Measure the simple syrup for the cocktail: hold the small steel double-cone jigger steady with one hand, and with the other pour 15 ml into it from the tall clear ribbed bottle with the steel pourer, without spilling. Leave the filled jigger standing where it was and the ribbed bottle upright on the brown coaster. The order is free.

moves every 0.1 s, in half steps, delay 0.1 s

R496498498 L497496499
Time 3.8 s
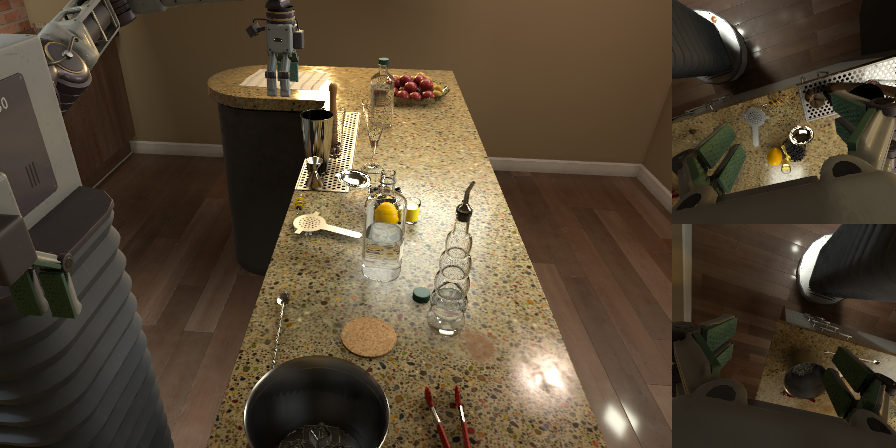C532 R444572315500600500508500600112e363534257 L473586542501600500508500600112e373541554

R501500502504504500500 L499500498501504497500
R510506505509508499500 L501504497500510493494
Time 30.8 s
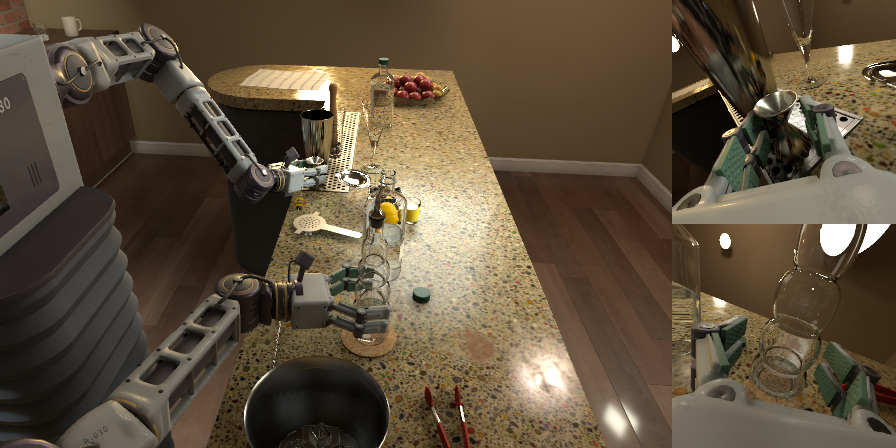C532 R523638413598509519519499402095e430615310 L488649561556523580582501442050e389570555

R462492489 L474482464
R449490488 L468478454
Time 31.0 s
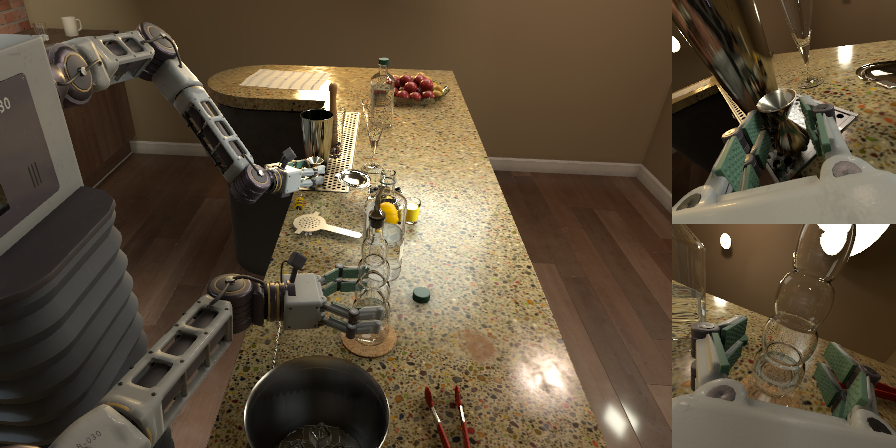C532 R519637413598509519519499402095e429615309 L486648558556523579582501442050e389569555

R439488487 L463474450502500499500
R431484482 L462470448
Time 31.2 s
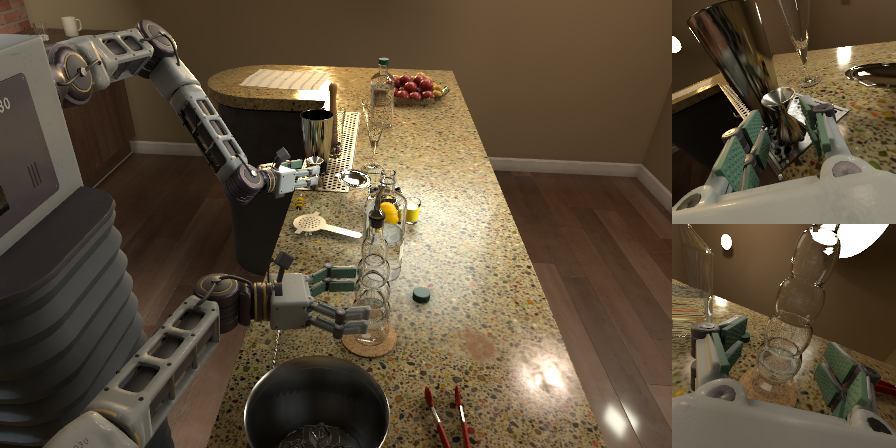C532 R514637412598509519519499402095e428616307 L482646553556523579582501442050e389568556

R424482482 L464468447
R427480483502502499500e483500478 L471472459
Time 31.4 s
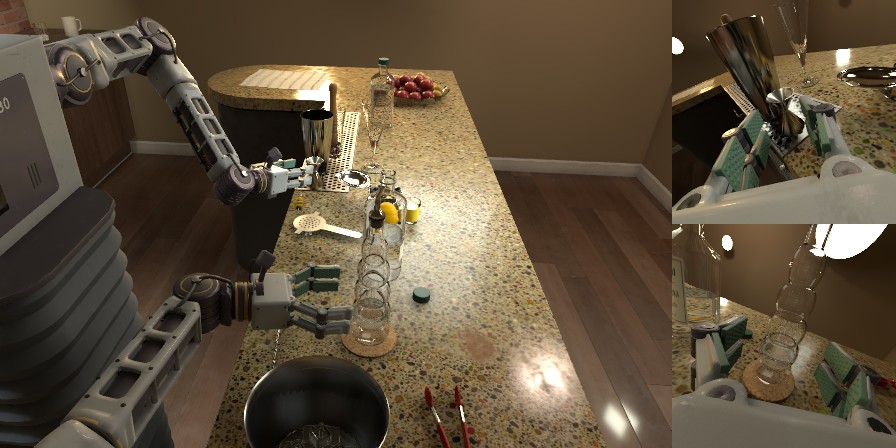C532 R506635410598509519519499402095e425617303 L478643548556523579581501442050e388567556

R436480486 L482480476
R454482492 L493488490
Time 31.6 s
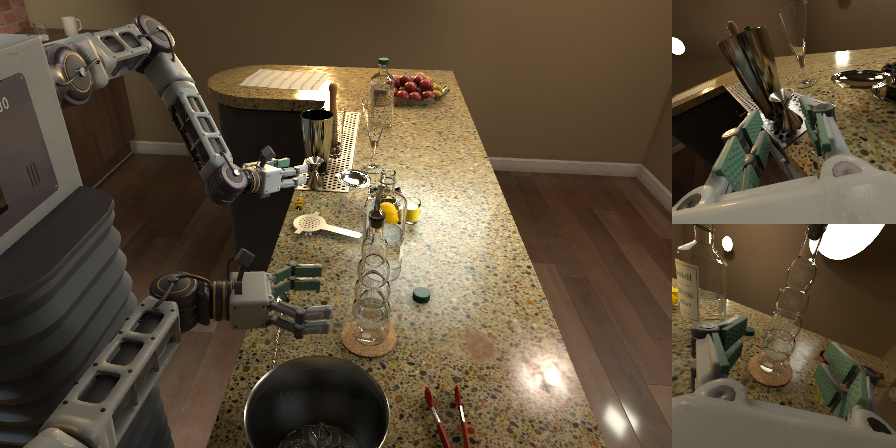C532 R500634409598509519519500402095e423617300 L476641544556523579581500442050e388565556

R470490493500500500500 L498496497
R485492495 L499496498
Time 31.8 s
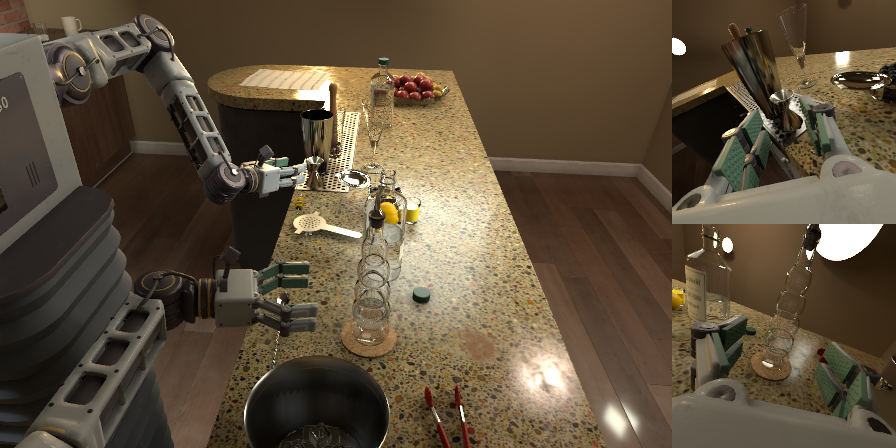C532 R494632408598509518518500402095e421617299 L475640543556523579582501442050e388565556

hold
hold
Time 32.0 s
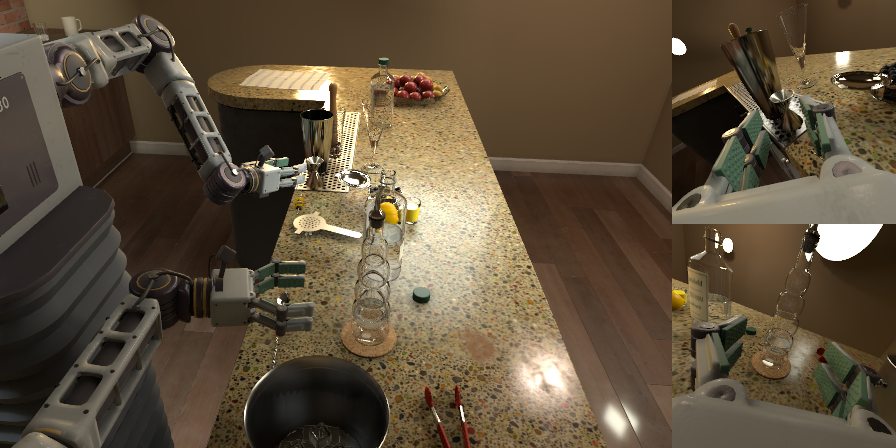C532 R493631408598509518518500402095e421617298 L475640543556523580582501442050e388565556

hold
hold
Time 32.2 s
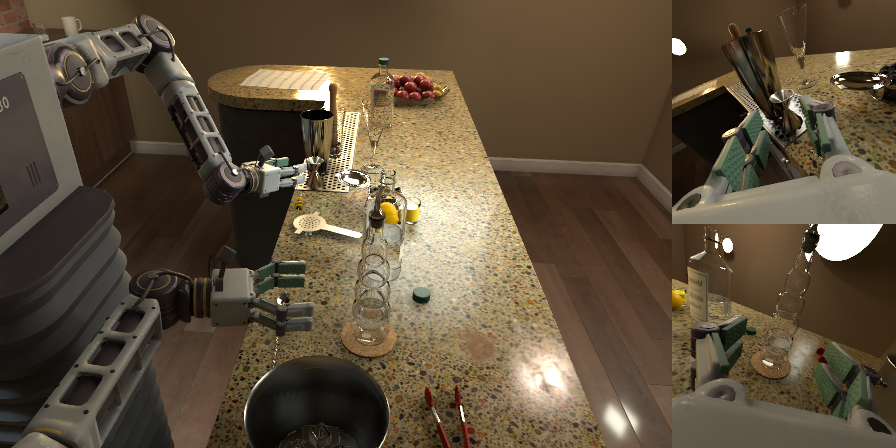C532 R493631408598509518518500402095e421617298 L475640543556523580582501442050e388565556

hold
hold
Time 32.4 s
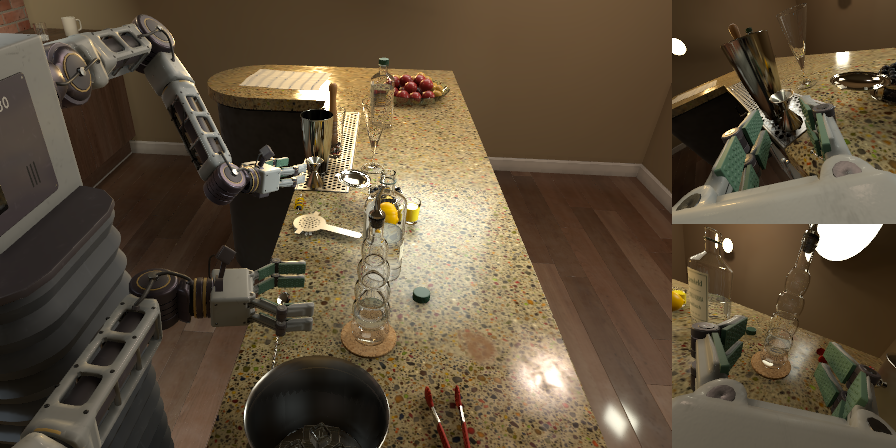C532 R493631408598509518518500402095e421617298 L475640543556522580582501442050e388565556

hold
hold
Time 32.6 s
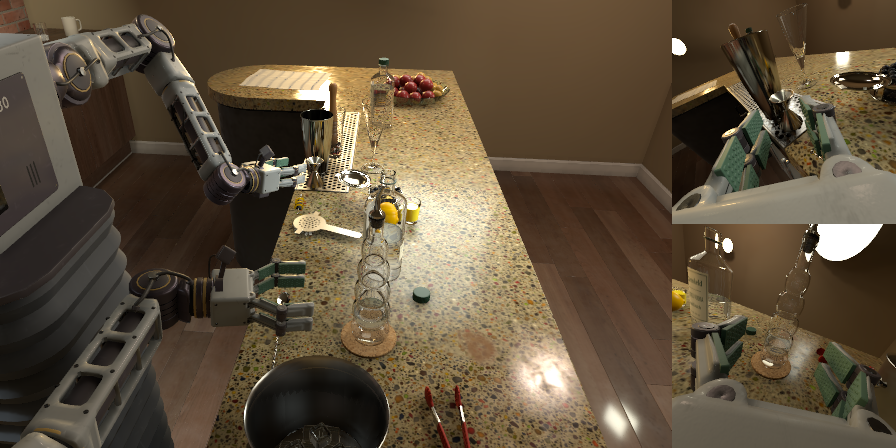C532 R493631408598509518518500402095e421617298 L475640543556522580582501442050e388565556

hold
hold
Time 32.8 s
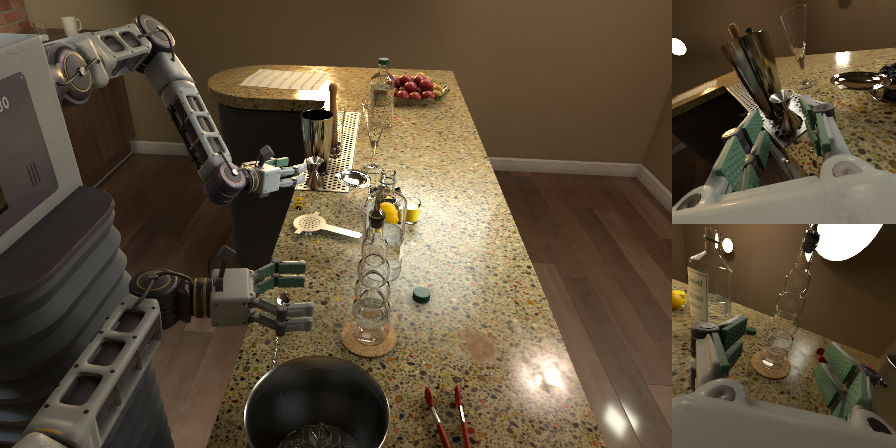C532 R493631408598509518518500402095e421617298 L475640543556522580582501442050e388565556

hold
hold
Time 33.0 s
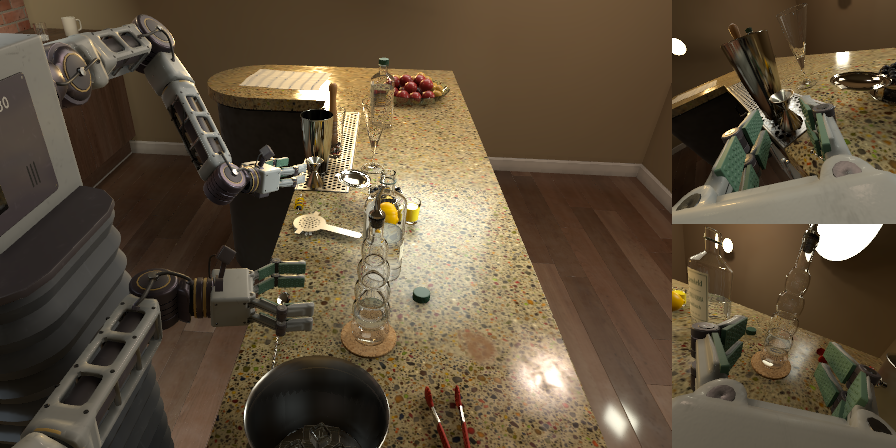C532 R493631408598509518518500402095e421617298 L475640543556522580582501442050e388565556

hold
hold
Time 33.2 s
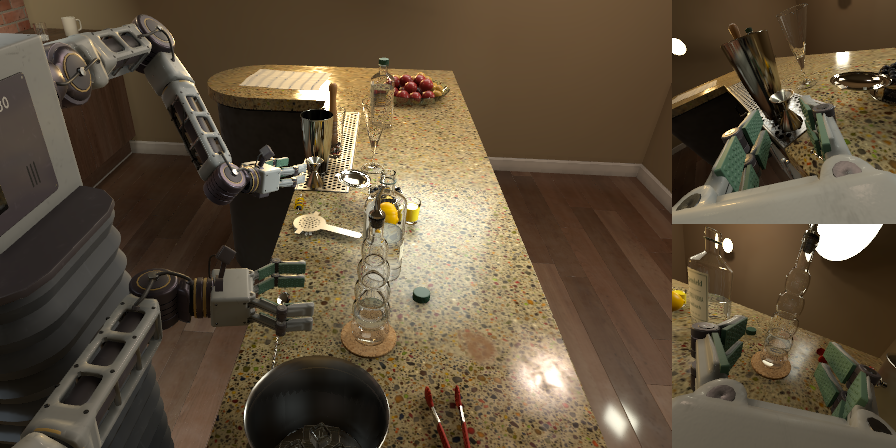C532 R493631408598509518518500402095e421617298 L475640543556522580582501442050e388565556

hold
hold
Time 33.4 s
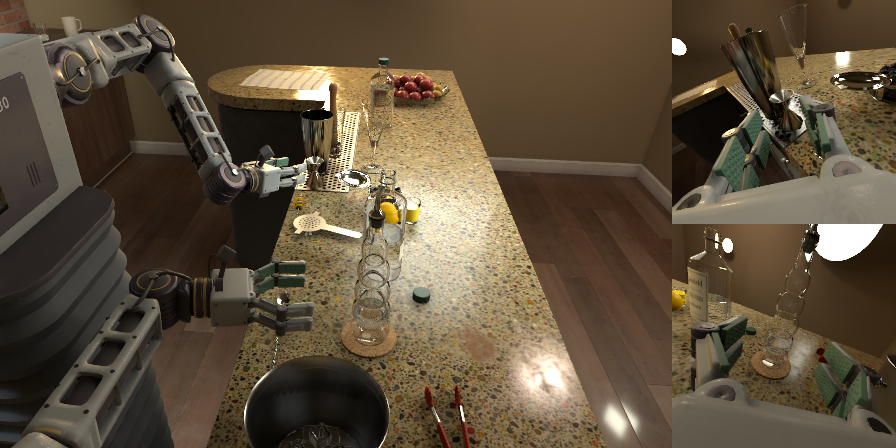C532 R493631408598509518518500402095e421617298 L475640543556522580582501442050e388565556

done
